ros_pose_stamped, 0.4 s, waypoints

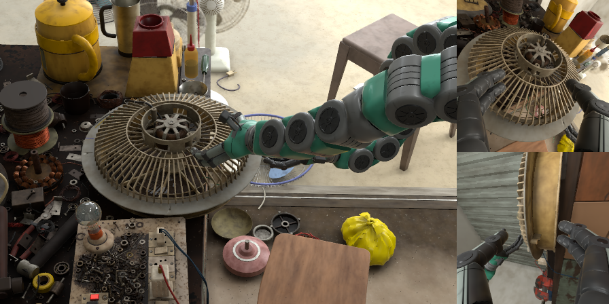R 740 -46 30, 81 51 30, 25 16 -96, 74, tips 0 -46 146, 12 45 147, -12 45 147. L 834 162 190, 78 -34 -52, -22 -93 29, 91, tips 0 59 146, 12 -48 147, -12 -50 147. Camera 435 1195 1163, 24 -70 -67, -94 -35 3
right_pose: {position: {x: 0.7405, y: -0.0463, z: 0.0298}, orientation: {x: -0.519, y: 0.287, z: -0.391, w: 0.704}}
right_gripper: {position: 0.0743}
right_thumb: {thumb_x: 0.0000, thumb_y: -0.0461, thumb_z: 0.1457}
right_index: {index_x: 0.0115, index_y: 0.0455, index_z: 0.1469}
right_middle: {middle_x: -0.0115, middle_y: 0.0451, middle_z: 0.1469}
left_pose: {position: {x: 0.8336, y: 0.1618, z: 0.1902}, orientation: {x: 0.872, y: -0.029, z: 0.453, w: 0.183}}
left_gripper: {position: 0.0910}
left_thumb: {thumb_x: 0.0000, thumb_y: 0.0589, thumb_z: 0.1460}
left_index: {index_x: 0.0115, index_y: -0.0483, index_z: 0.1467}
left_middle: {middle_x: -0.0115, middle_y: -0.0499, middle_z: 0.1466}

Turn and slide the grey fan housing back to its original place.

right_pose: {position: {x: 0.7405, y: -0.0470, z: 0.0299}, orientation: {x: -0.519, y: 0.288, z: -0.391, w: 0.703}}
right_thumb: {thumb_x: 0.0000, thumb_y: -0.0463, thumb_z: 0.1457}
left_pose: {position: {x: 0.7626, y: 0.2029, z: 0.1643}, orientation: {x: 0.785, y: 0.143, z: 0.480, w: 0.364}}
left_gripper: {position: 0.0795}
left_thumb: {thumb_x: 0.0000, thumb_y: 0.0543, thumb_z: 0.1450}
left_index: {index_x: 0.0115, index_y: -0.0434, index_z: 0.1467}
left_middle: {middle_x: -0.0115, middle_y: -0.0447, middle_z: 0.1466}
